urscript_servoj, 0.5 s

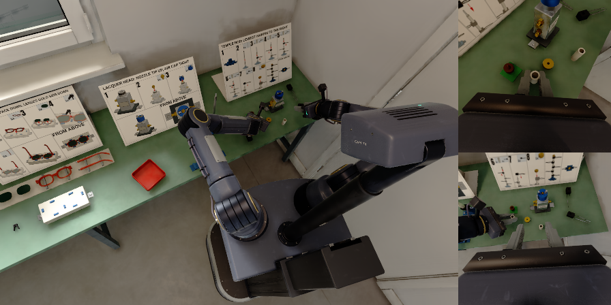R joints 71 47 80 131 69 -45 62, 470 -234 966, 65 14 -74, 21 -98 0, 42. L joints 10 85 38 91 35 -30 78, 552 -111 774, 51 -50 -70, -70 -71 0, 15. Torso joints 539. Base. Camera -127 377 1949, 40 -22 -89, -26 -96 11
servoj([1.2406, 0.8150, 1.3927, 2.2820, 1.1958, -0.7768, 1.0775]) # right
rq_move(159) # right
servoj([0.1661, 1.4909, 0.6689, 1.5923, 0.6130, -0.5306, 1.3562]) # left
rq_move(219) # left
set_torso([0.539])
set_base([0.000, 0.000, 0.0000])

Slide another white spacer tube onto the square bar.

servoj([0.2741, 1.1905, 0.7437, 1.8785, 0.7463, -0.6495, 1.4375]) # left
rq_move(255) # left
